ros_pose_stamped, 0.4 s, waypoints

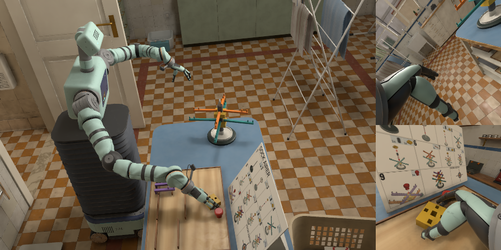R 606 -607 31, 50 28 -82, 48 -88 -1, 67, tips 13 -1 104, 20 79 105, 6 79 105. L 506 241 150, 0 0 -100, -100 0 0, 81, tips 13 10 103, 18 -89 104, 3 -90 105. Base. Camera 599 -1636 1256, -4 79 -61, 99 -3 -10
right_pose: {position: {x: 0.6063, y: -0.6070, z: 0.0306}, orientation: {x: -0.925, y: -0.235, z: -0.287, w: 0.077}}
right_gripper: {position: 0.0674}
right_thumb: {thumb_x: 0.0127, thumb_y: -0.0010, thumb_z: 0.1045}
right_index: {index_x: 0.0200, index_y: 0.0789, index_z: 0.1052}
right_middle: {middle_x: 0.0055, middle_y: 0.0792, middle_z: 0.1053}
left_pose: {position: {x: 0.5060, y: 0.2407, z: 0.1498}, orientation: {x: 0.707, y: -0.707, z: -0.001, w: 0.001}}
left_gripper: {position: 0.0806}
left_thumb: {thumb_x: 0.0127, thumb_y: 0.0103, thumb_z: 0.1033}
left_index: {index_x: 0.0178, index_y: -0.0890, index_z: 0.1043}
left_middle: {middle_x: 0.0035, middle_y: -0.0895, middle_z: 0.1052}
base: {forward: 0.0000, left: 0.0000, turn_left: 0.000}

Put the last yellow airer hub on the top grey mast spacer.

right_pose: {position: {x: 0.6087, y: -0.6057, z: 0.0265}, orientation: {x: -0.925, y: -0.235, z: -0.288, w: 0.075}}
right_gripper: {position: 0.0546}
right_thumb: {thumb_x: 0.0127, thumb_y: 0.0068, thumb_z: 0.1050}
right_index: {index_x: 0.0200, index_y: 0.0724, index_z: 0.1058}
right_middle: {middle_x: 0.0055, middle_y: 0.0725, middle_z: 0.1054}
left_pose: {position: {x: 0.5054, y: 0.2406, z: 0.1501}, orientation: {x: 0.707, y: -0.707, z: 0.000, w: 0.002}}
